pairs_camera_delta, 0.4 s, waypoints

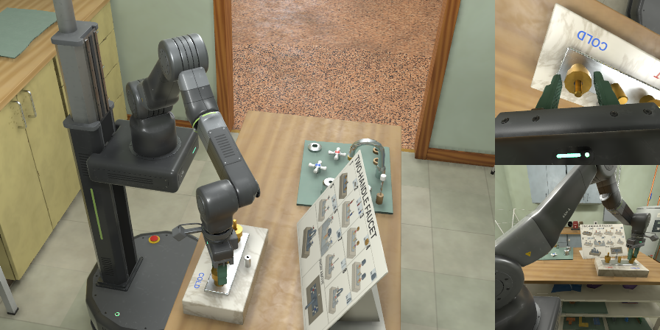R -68 255 1436, 1 79 61, -28 -58 76, 47. Base. Camera 1171, 0 -79 -61

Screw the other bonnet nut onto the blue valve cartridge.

position x=+0 y=+0 z=+0 rotation rx=+0.1 ry=+0.0 rz=+0.1 grip=-40
